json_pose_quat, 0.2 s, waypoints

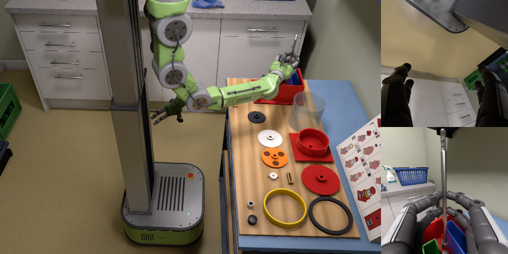R 573 167 1061, 51 86 0, 86 -51 1, 3, tips 19 -10 145, 18 10 145, -18 9 146, -18 -10 145. L -2 257 590, -44 24 -87, -80 -55 25, 126, tips 18 74 147, 18 -74 147, -18 -74 147, -18 74 147. Base. Camera 177 -1184 1939, -2 71 -70, 100 4 1
{"right": {"position": [0.573, 0.167, 1.061], "rotation": [0.350, -0.611, -0.353, -0.616], "gripper": 0.003, "thumb": [0.019, -0.010, 0.145], "index": [0.018, 0.010, 0.145], "middle": [-0.018, 0.009, 0.146], "ring": [-0.018, -0.010, 0.145]}, "left": {"position": [-0.002, 0.257, 0.590], "rotation": [0.003, 0.841, -0.476, -0.258], "gripper": 0.126, "thumb": [0.018, 0.074, 0.147], "index": [0.018, -0.074, 0.147], "middle": [-0.018, -0.074, 0.147], "ring": [-0.018, 0.074, 0.147]}, "base": [0.000, 0.000, 0.000]}

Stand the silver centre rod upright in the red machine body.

{"right": {"position": [0.573, 0.167, 1.042], "rotation": [0.349, -0.612, -0.353, -0.616], "gripper": 0.000, "thumb": [0.019, 0.016, 0.131], "index": [0.018, -0.025, 0.123], "middle": [-0.018, -0.026, 0.123], "ring": [-0.018, 0.025, 0.123]}, "left": {"rotation": [0.004, 0.841, -0.476, -0.259]}}
